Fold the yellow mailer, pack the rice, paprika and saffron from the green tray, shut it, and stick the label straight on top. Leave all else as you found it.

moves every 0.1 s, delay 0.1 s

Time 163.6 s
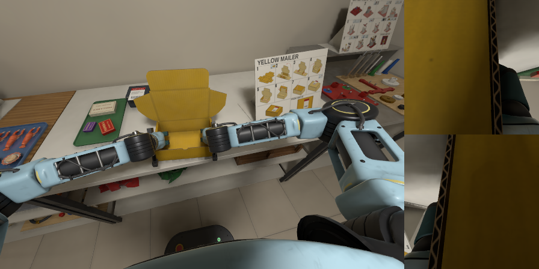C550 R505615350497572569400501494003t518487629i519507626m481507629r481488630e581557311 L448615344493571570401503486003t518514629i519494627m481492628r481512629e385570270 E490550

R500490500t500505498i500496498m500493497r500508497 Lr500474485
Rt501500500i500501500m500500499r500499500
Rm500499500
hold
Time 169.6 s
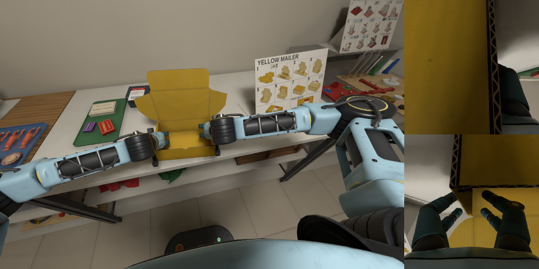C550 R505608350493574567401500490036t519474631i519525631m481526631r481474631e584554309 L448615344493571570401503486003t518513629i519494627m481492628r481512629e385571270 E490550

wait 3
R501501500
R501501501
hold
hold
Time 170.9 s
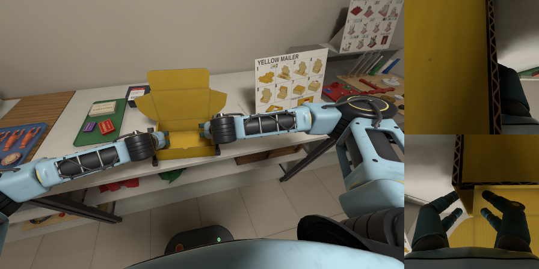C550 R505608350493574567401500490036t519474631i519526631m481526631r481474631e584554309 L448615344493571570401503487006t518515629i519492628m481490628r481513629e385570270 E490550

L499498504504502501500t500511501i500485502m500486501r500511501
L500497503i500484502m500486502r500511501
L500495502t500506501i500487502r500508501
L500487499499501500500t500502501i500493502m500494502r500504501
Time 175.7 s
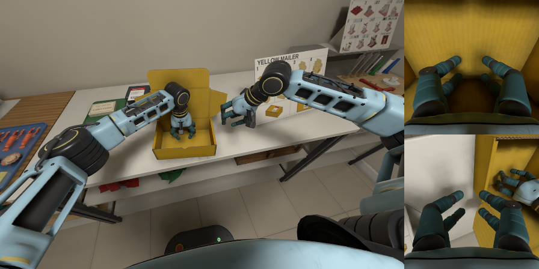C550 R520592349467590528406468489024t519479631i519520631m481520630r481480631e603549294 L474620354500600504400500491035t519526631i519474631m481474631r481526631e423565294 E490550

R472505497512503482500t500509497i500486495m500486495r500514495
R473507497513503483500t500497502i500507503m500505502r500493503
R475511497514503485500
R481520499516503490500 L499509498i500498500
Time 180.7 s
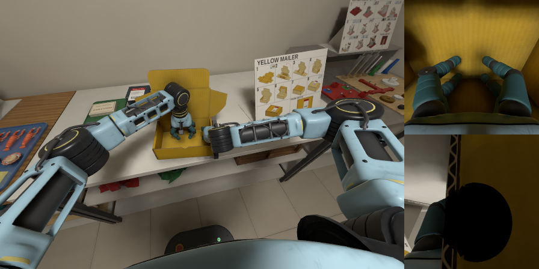C550 R505614353494569572400500492003t518488630i519508630m481508630r481488631e582557311 L474620354500600505400501491035t518525631i519474631m481474631r481526631e423566294 E490550

hold
R500513500t501511496i500482491r500519491
Rm500482491 Lt501505502
Ri500483491
Lt501506502
R500512500t500506498i500491496m500491496r500510496
R499510500t499500500i500499500m500500499r500499500
R499508500t500498500i500502500m500502500r500498500
R499505500t500496500i500504500m500504500r500496500 Lt502506501
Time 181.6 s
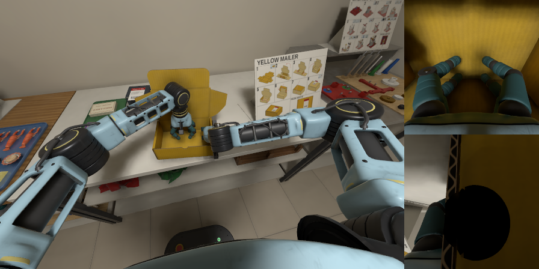C550 R505615352494571570400500492007t517486630i519509630m481509630r481486631e582556310 L474620354500600505400500491036t518526631i519474631m481474631r481526631e423565294 E490550

R499502501t501490500i500514500m500514500r500490500
R499500501t501485500i500517500m500516500r500486499
R499498501t501491501i500513501m500513501r500490500
R499497500r500495500
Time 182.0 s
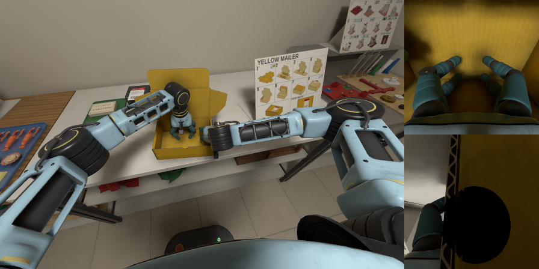C550 R505615352494571570400500492030t518475630i519521631m481521630r481476631e582556310 L474620354500600504400501491036t519526631i519474631m481474631r481526631e423565294 E490550

R499493499501500500500 Lt501505502
R499486497498500500500
R500478495495500499500i500501500
R502473493491500499500
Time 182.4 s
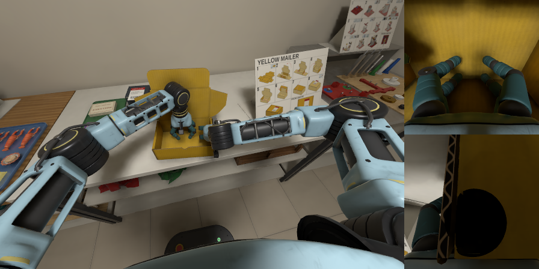C550 R505611351494572569400500492035t519474631i519525631m481526631r481474631e582554309 L474620354500600504400501491036t519526631i519474631m481474631r481526631e423565293 E490550

R503467493487500498500e505478498 Lt500505502e496504498
R505463494483500498500
R509462495481500500500
R513467497480499504500
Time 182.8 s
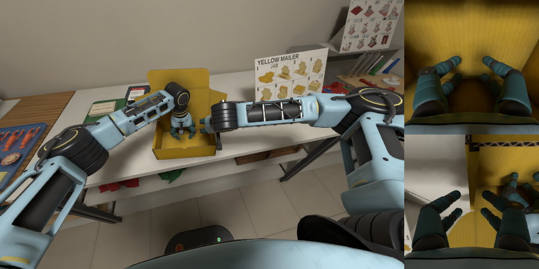C550 R506601349495581558400500492036t519474631i519526631m481526631r481474631e584549309 L474620354500600504400501491036t519526631i519474631m481474631r481526631e423565294 E490550

R518476499482498509500
R523484501485497514500
R526490502487497518500
R528493503488497519500 Li500500501
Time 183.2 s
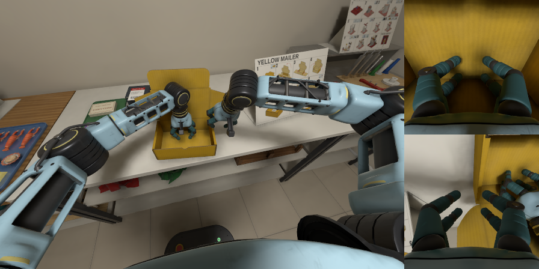C550 R513593348484590540401487490036t519474631i519526631m481526631r481474631e592546303 L474620354500600504400500490036t519526631i519474631m481474631r481526631e423565294 E490550

R528494503488497519500
R527494503488497519500
R527494503488497520500
R528494503488498520500
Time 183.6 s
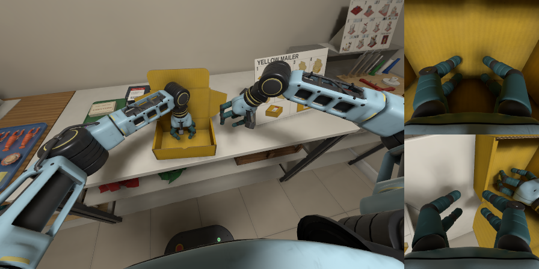C550 R523591349459588524409461490036t519474631i519526631m481526631r481474631e606550290 L474620354500600504400501490036t518527631i519474632m481474631r481526631e423565294 E490550

R523495503491498516500
R514497502495499510500
Li500499500
R500500500499500501500 Lt501504502
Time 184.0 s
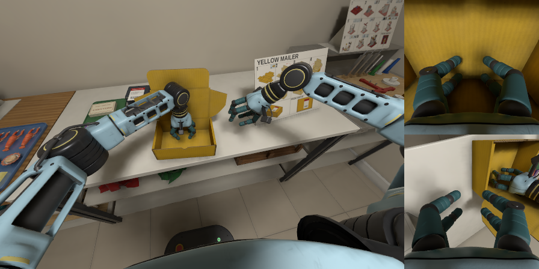C550 R529589349447583517415447493036t519474631i519526631m481526631r481474631e609551285 L474620354500600504400501490036t518527631i519475632m481474631r481526631e423565294 E490550

hold
hold
R503503518498499507500 Li500500499
R507505538495498514500 Lt501504501
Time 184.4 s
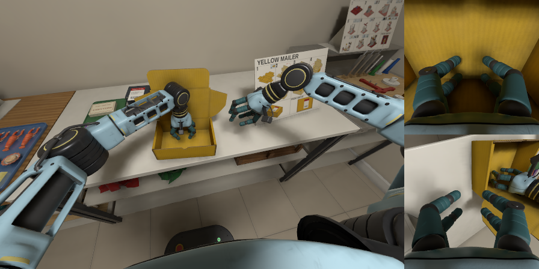C550 R529589351445582516417445493036t519474631i519526631m481526631r481474631e610551285 L474620354500600504400500491036t519526631i519474631m481474631r481526631e423565294 E490550

R508508553494497520500
R506509557494497521500e475511532
R496509554496497520500
R485507547497497517500
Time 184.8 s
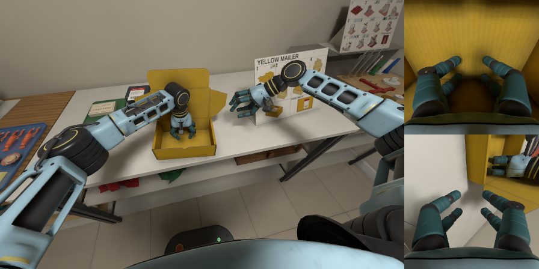C550 R531592366429570508430429495036t519474631i519526631m481526631r481474631e605554291 L473620354500600504400500491036t519526631i519474631m481474631r481526631e423565293 E490550

R474505529496496512500
R470503508495494507500
R476501484495494503500
R485500467496494500500 Lt500504502
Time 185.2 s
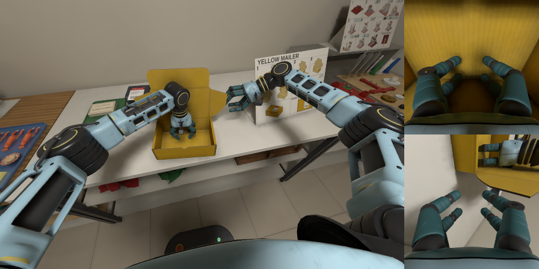C550 R523593375419559500441420495036t519474631i519526631m481526631r481474631e593558302 L474620353500600504400500490036t519526631i519474631m481474631r481526631e423565293 E490550

R489500458498498498500
R485499456501501497500
R476499459503503497500
R468499463504504497500e513492488
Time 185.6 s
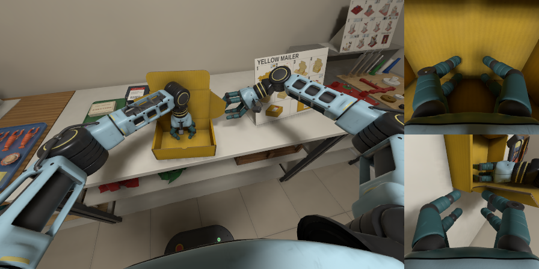C550 R519593362421561498439421495035t519474631i519525631m481526631r481474631e599558297 L473620353500600504400500490036t519527631i519474631m481474631r481526631e423565294 E490550

R462499470504505497500i500502500
R458499476505506498500
R456499487506507499500i500504501
R456500498507508500500i500502500
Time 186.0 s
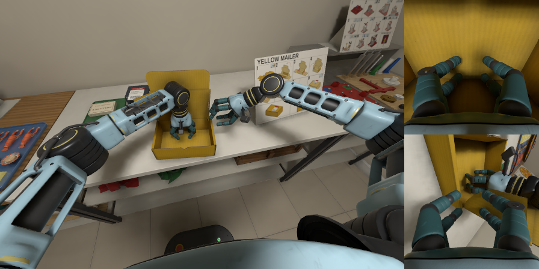C550 R505592352423564508436423495036t519474631i519526631m481520630r481474631e601555295 L473619354500600504400500490037t519527631i519474631m481474631r481526631e423565294 E490550

R462499516506507500500m500508502
R472500528i500499500m500508502
R484499525503502501500m500508501 Lt500503502
R493500514
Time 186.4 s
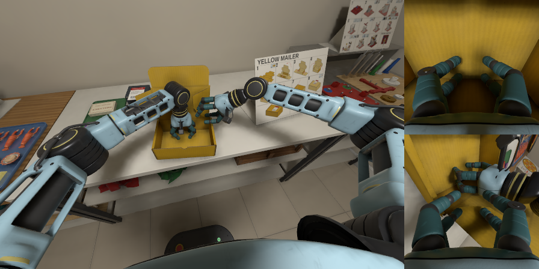C550 R495592359424563516436423495036t519474631i519526631m481526631r481473631e595555301 L474619354500600504400500490036t519526631i519474631m481474631r481526631e423565294 E490550

Rm500502500
R500500500m500498500
R505500487499499498500r500502500 Lt501503501
R513499472498497495500e515493487
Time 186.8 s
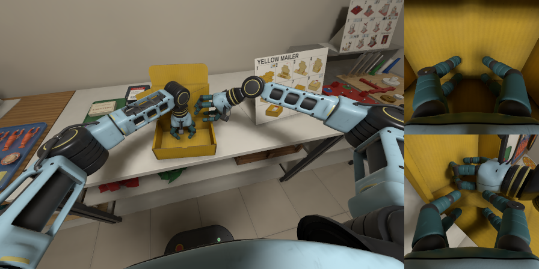C550 R494592359424562517436423495036t519474631i519526631m481528631r481473631e595555302 L474619354500600504400500490036t518526632i519474631m481474631r481526631e423565294 E490550

R522498463497496491500e522487481 Lt501504501
R529496461498496488500m500498500
R532495461498497486500r500499500
R531495463499498485500
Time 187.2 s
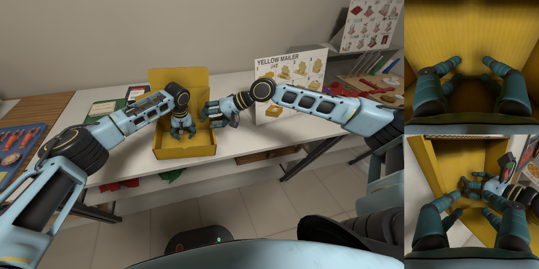C550 R502592348430570513429430494036t519474631i519526631m481526631r481474631e601553296 L474620354500600504400500490036t519526631i519474631m481474631r481526631e423565294 E490550

R522496473499499489500
hold
Rm500501500
hold
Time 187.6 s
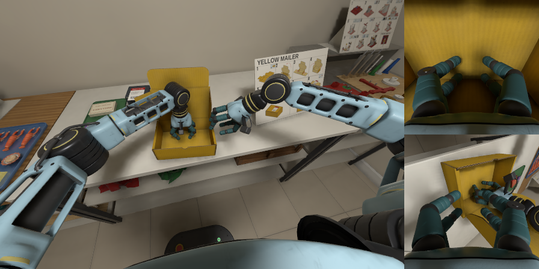C550 R509591339438577512422438494036t519474631i519526631m481525631r481474631e606550290 L474620354500600504400500490036t519526631i519474631m481474631r481526631e423565294 E490550

hold
hold
hold
L499507499506501498500
L500504499509502499500
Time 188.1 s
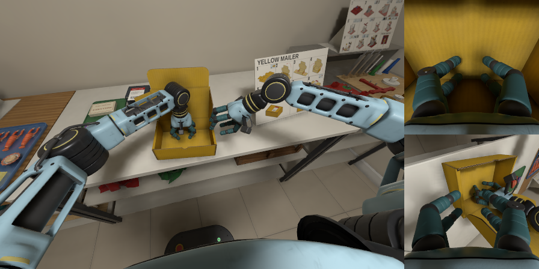C550 R509591339438578511422438494036t519474631i519526631m481526631r481474631e606550290 L474620354500600504400500490036t519526631i519474631m481474631r481526631e423565294 E490550

L499494499509502499500
L499483499507501499500
L498470496503500498500
R499499498500500499500 L498460490t500498500
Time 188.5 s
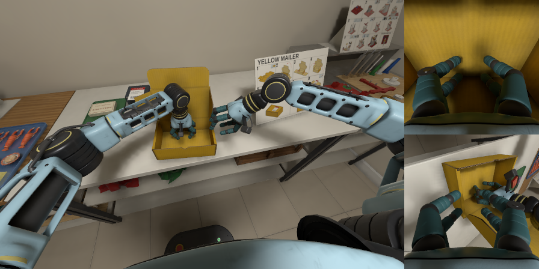C550 R509591339438578511422438494036t519474631i519526631m481526631r481474631e606550289 L474617353500599513400501493039t519529632i519474631m481474631r481526631e418564292 E490550

R494498498500499492500 L496456478497500499500t499497499e486480499
R488498498499499484500 L493455470495500499500e484482498
R483498499498499478500 L484459469494500496500e475487493
R481499499498499476500r500501500 L473466473496500493500
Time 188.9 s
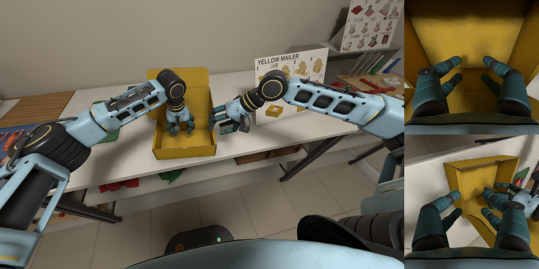C550 R508591339444582510417444494036t519474631i519526631m481526631r481473631e603549293 L473604348501599511400502492036t519527632i519474631m481474631r481526631e414559292 E490550

R481499500498499475500 L458476481500500488500
R481499499498499475500 L446484489504499484500
R481498499498499475500 L438489494506499481500
R480498499499498476500 L435492496507499480500
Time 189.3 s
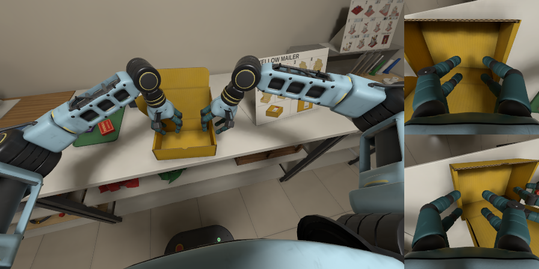C550 R503591339469595506405470494036t519474631i519526631m481526631r481474631e590543304 L462595341513598511401514492036t518526631i519474631m481474631r481526631e399560285 E490550

R478500504501499479500 L434492497507499479500
R474503511505499483500e446486516 L435493497507498480500
R468508524510500489500 L435492498508498480500i500500501e465504449
R461514534515500495500 L439493498508498481500e472501453
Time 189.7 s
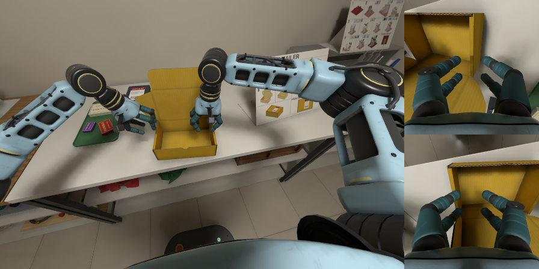C550 R496591341494600506400495493036t519474631i519526631m481526631r481474631e572538312 L441592340537591519408539493036t518526631i519474631m481474631r481526631e382564267 E490550

R459524533 L457495498506499487500
R461536525 L478497499503499493500
R472549515501500501500
R484558507499500502500
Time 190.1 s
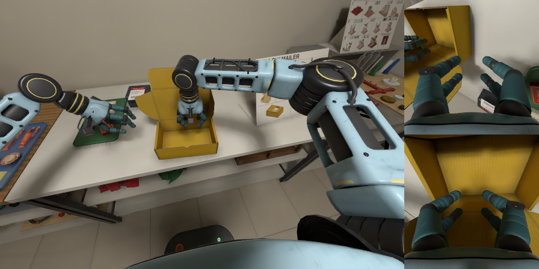C550 R483598352500598518400501493036t519474631i519526631m481526631r481474631e556539316 L425590340552582526416555495036t518526631i519474631m481474631r481526631e375564255 E490550

R494554502
R499544499499500501500e492519501
R500532498e496514500
R501523499e496511500
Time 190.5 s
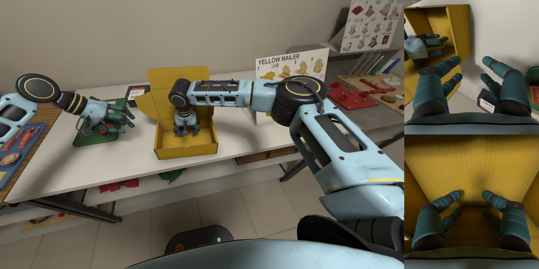C550 R479616353499599516400501493036t519474631i519526631m481526631r481474631e549548316 L424590340552581526417555495036t518526631i519474631m481474631r481526631e374564255 E490550

R501515500497500501500e496510500
R502512501494500500500
R502513501491500500500i500501501
R501513501491500500500
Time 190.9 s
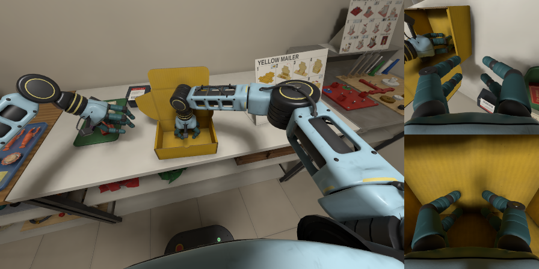C550 R478620354499599511400500493035t519474631i519526630m481526631r481474631e547551317 L424590341552581526417555495036t518526631i519474631m481474631r481526631e374564256 E490550

R501512500494500500500
hold
hold
hold
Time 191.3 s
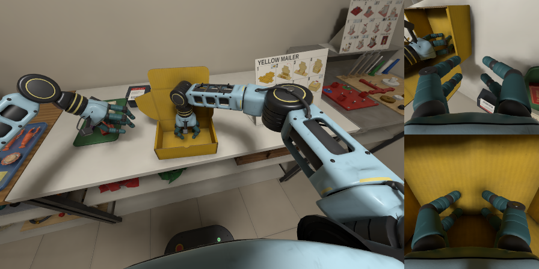C550 R478620354500600503400500493035t519474630i519525630m481526631r481474631e545552317 L424590341552581526417555495036t518526631i519474631m481474631r481526631e374564256 E490550

L494503517499500492500
Rt500501501i500502501 L487505534498500485500
Ri500502502 L482508548498500479500
L484508553498500478500
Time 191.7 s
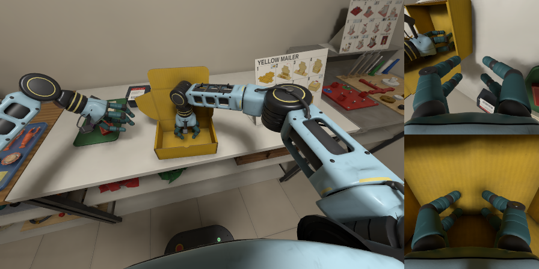C550 R478620355500600503400500493035t519474631i519525630m481526631r481474631e545552317 L422590346558578525421561494036t518526631i519474631m481474631r481526631e376565259 E490550

R502511499t500501502 L494508553499501480500
Ri500503502 L507507549499502483500
L521505532498504488500
L529503513496506493500
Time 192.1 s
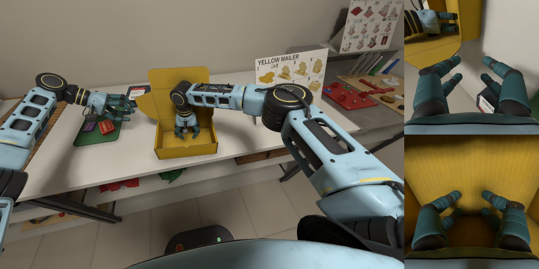C550 R478620354500600503400500493035t519474631i519525631m481526631r481474631e545552317 L419592363576562522438578494036t518526631i519474631m481474631r481526631e390567276 E490550

L527502490495506497500
L521500473496506500500
L519500463498502502500e468516466
Rt499500500 L523499460501499503500
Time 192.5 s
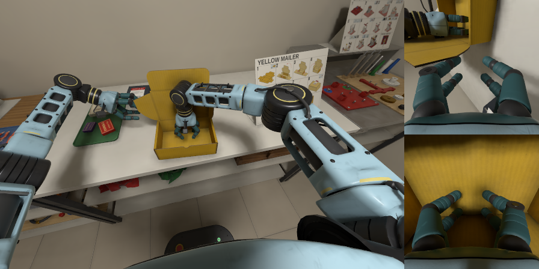C550 R478620354500600503400500493035t519475632i519526631m481526631r481474631e544552317 L428593361580558513442581494036t518526631i519474631m481474631r481526631e391569276 E490550

L531499464502497503500i500499500
L538499469502496503500
L544499477503495503500i500498500
R502512499501499500500 L546499485504494502500i500497500
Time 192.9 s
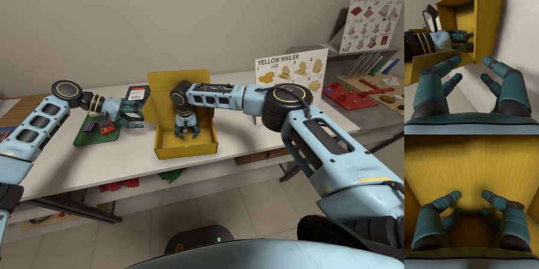C550 R478620354500600503400500493035t518474631i519525631m481526631r481474631e545552317 L437593351577561517439579493034t518526631i519476631m481474631r481526631e384572267 E490550

Ri500504501 L546499496506493501500
L543499507507492501500
Rt500501501 L533499523506494501500i500499500m500494501
Ri500504502 L522499533504496500500i500501500m500493501
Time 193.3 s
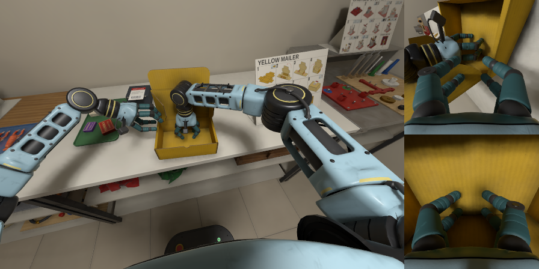C550 R478620355500600503400500493035t518474631i519525631m481526631r481474631e545552317 L451593348574562528438578493036t518526631i519474631m481479630r481526631e383574264 E490550

R501511499 L510499529i500501500m500493501
Lm500493501
Rt500499501 L501500506501499500500m500497501
L500500500m500501500
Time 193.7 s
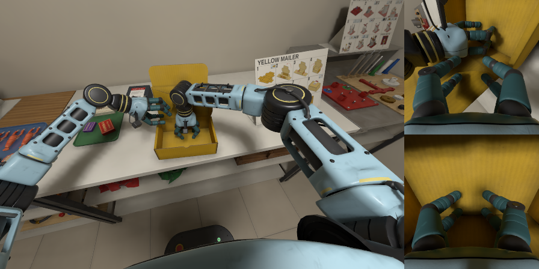C550 R478620354500600503400500493035t518475631i519526631m481526631r481474631e544552317 L457592357573561532438578493036t518526631i519474631m481473631r481527631e388575271 E490550

L497500486500501502500
L493500470498503504500e483494482
Rt500499500 L485499460496504508500e477487477
L479497456495504511500m500502500e477484476
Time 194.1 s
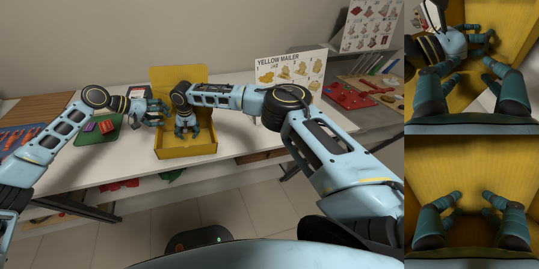C550 R478620354500600503400500493035t518474631i519526631m481526631r481474631e544552317 L456592353572562531436577493036t518526631i519474631m481473631r481526631e385574268 E490550

L476496456495503514500
L477496458496502514500
L483498470497501510500
hold
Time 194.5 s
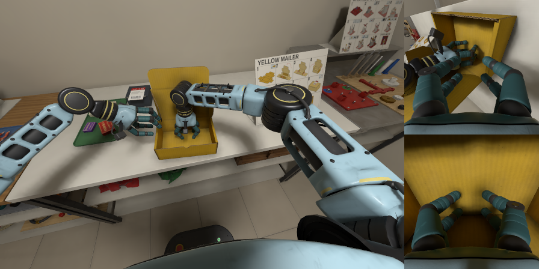C550 R478620354499600503400500492035t518474631i519525631m481526631r481474631e545552317 L448591338563573527426567492036t518526631i519474631m481474631r481526631e377569259 E490550

Ri500505502 L497500494
hold
hold
Rt500500501
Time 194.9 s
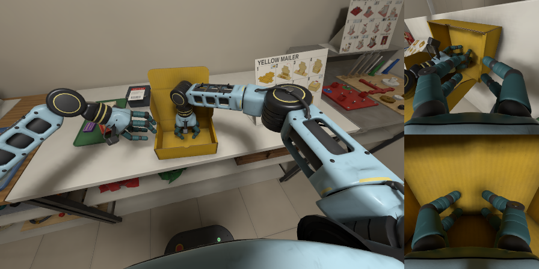C550 R478620354499600503400500492035t518474631i519525631m481526631r481474631e545552317 L446591334560576525423564491036t518526631i519474631m481474631r481526631e376568256 E490550

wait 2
Ri500506502 L500501501
L499501501
hold
Rt501500501
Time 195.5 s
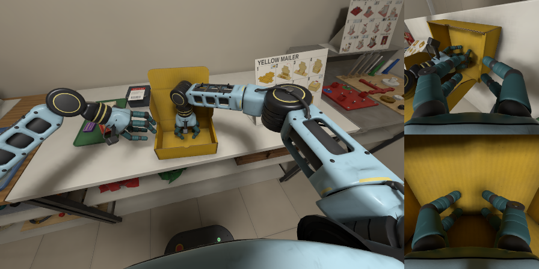C550 R478620354500600503400500492035t518474631i519526631m481526631r481474631e545552317 L446591334560576525423564491036t518526631i519474631m481474631r481526631e376568257 E490550

hold
hold
R501510501506498501500 L480499494498501508500
R501506502509496501500 L462498489496501514500
R502496502509496501500 L464498490497501514500
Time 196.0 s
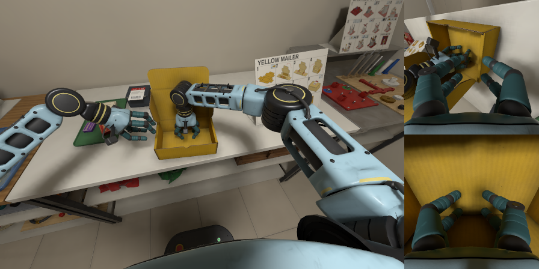C550 R478620354500600504400500491035t519474631i519526631m481526631r481474631e545552317 L444591334559577524422562491036t518526631i519474631m481474631r481526631e375567256 E490550

R502483502507497501500t499499501 L479499495
R503469498503499500500
R505457489500499500500t499500500i500499500
R509452476496500500500t500500499i500496498e514477499
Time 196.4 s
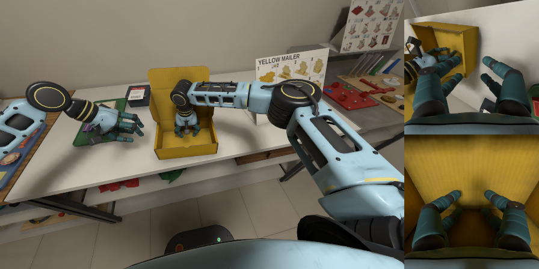C550 R479615354499599511401500488040t519474632i519530633m481526631r481474631e549549316 L435591331549584522415552491036t518526631i519474631m481474631r481526631e374564253 E490550

R514451468494500500500e519475498
R523458464494500499500
R533466463494500499500
R544476465
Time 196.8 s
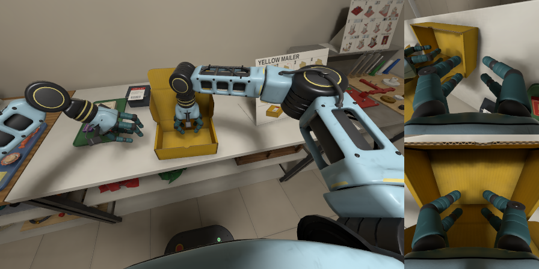C550 R482600346499600507401499488037t519474631i519527631m481526631r481474631e556541316 L435591331549584522415552491036t518526631i519474631m481474631r481526631e374564253 E490550

R553482469
R559488477e557495483
R564491485 L501500499
R566493490
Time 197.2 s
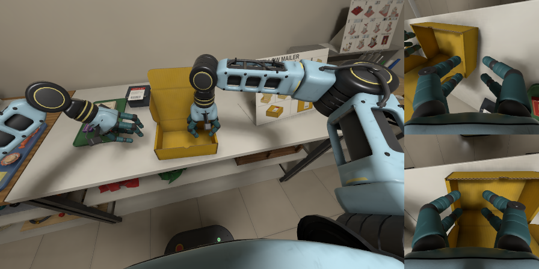C550 R498593335499600505401499487036t519474631i519526631m481526631r481474631e573538312 L435591331549584522415552491036t518526631i519474631m481474631r481526631e373564253 E490550

R566493491498500500500
R565494485498499502500
R564494479497499504500
R563494475497498506500
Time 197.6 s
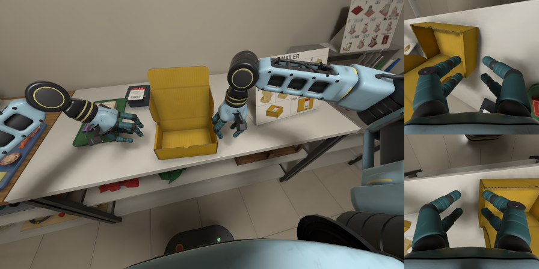C550 R520590332497600504401498487036t519474631i519526631m481526631r481474631e593539302 L434591331549584522415552491036t518526631i519474631m481474631r481526631e373564253 E490550

R562494473497498507500
R562495473497498507500
R562495473496498507500
R561495473496498507500
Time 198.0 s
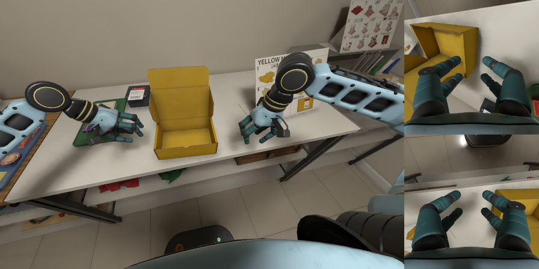C550 R541588323489599502402489485036t519474631i519526631m481526631r481474631e611545282 L434591331549584522415552491036t518526631i519474631m481474631r481526631e373564253 E490550

R561495473496498507500
R561495472496498507500e514519433
R558495473497498507500e508520439
R541496480e503516459
